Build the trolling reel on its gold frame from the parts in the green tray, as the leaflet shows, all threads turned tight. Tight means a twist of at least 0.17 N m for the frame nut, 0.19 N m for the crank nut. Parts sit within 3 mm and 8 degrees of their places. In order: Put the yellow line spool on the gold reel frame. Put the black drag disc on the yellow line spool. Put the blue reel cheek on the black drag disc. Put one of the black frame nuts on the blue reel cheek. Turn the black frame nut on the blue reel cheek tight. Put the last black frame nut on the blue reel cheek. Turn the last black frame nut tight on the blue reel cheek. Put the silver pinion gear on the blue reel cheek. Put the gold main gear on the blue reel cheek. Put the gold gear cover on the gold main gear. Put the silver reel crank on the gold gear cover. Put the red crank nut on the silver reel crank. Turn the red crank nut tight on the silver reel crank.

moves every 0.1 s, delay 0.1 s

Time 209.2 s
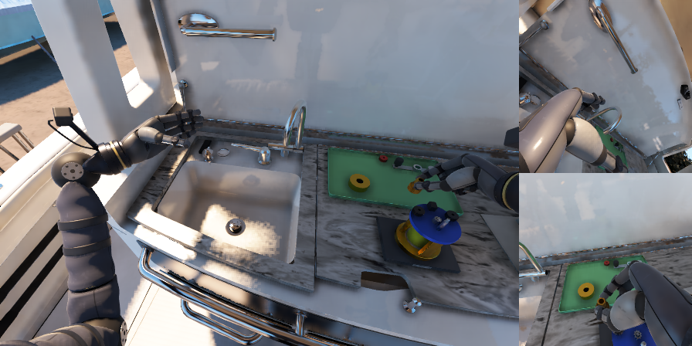C546 R592590322448576538559500580003t515533624i516557625m507545563r490543556l478541551e642555213 L468573349600493501500492400096t515512623i521394624m504394625r487393622l472396602e430631265

R522496466500501500500
R516503474e490499463
R510508485e493501478
R505510494
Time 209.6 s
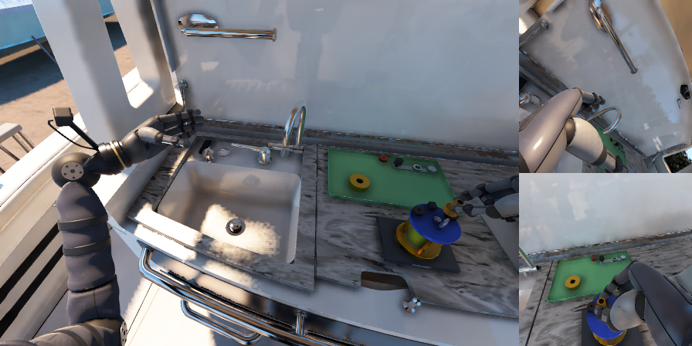C546 R599589310449576539560499580003t515533624i516557625m507545563r490543556l478541551e638554197 L468573349600493501500492400096t515512623i521394624m504394625r487393622l472396602e430631266

R502507498
hold
hold
hold
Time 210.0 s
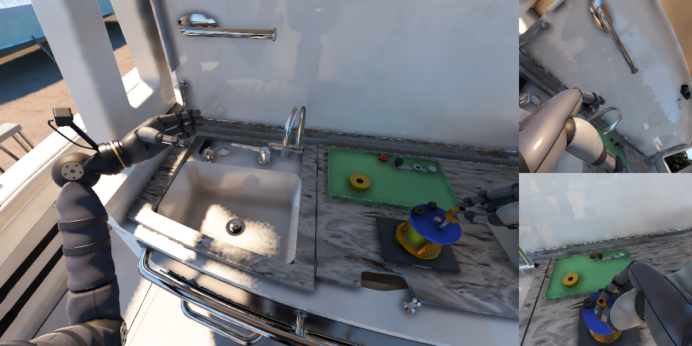C546 R600592309449576539560500580003t515533624i516557625m507545563r490543556l478541551e637554194 L468573349600493501501492400096t515512623i521394624m504394625r487393622l472396602e430631265

R500503502501500499500
R500507503503500498500
R500508502
R500507501
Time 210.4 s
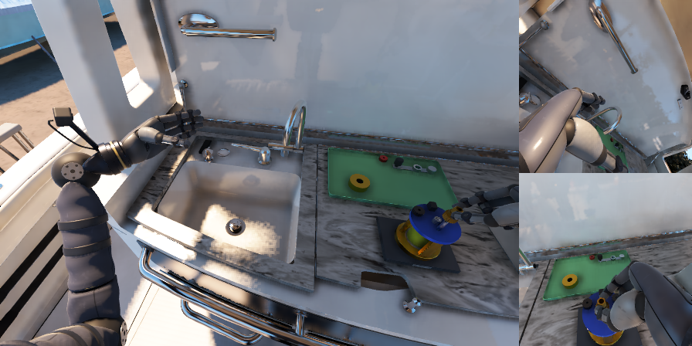C546 R600594310450576541560497580003t515533624i516557625m507545563r490543556l478541551e637554195 L468573349600493501501492400096t515512623i521394624m504394625r487393622l472396602e430631265

R500509500
R500513500
R500515500
R500515500
